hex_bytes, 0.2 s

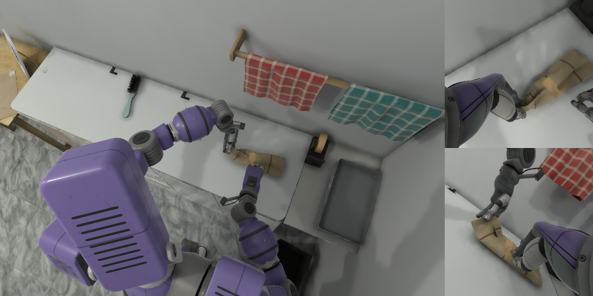R 32 1114 326, 15 88 44, 27 -47 84, 0, tips 14 39 123, 21 48 125, 4 49 125, -13 51 122. L -58 1106 422, -13 75 -65, -30 -65 -69, 0, tips 15 -36 126, 22 -49 125, 4 -48 126, -13 -47 122. Base. Camera 1965, -8 93 36, 100 8 0

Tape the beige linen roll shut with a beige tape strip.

81A8598138FA80E80AFFF8008008008008008008008008008008008007FC7C882B8277EF7FAFFF800800800800800800800800800800800800800800800
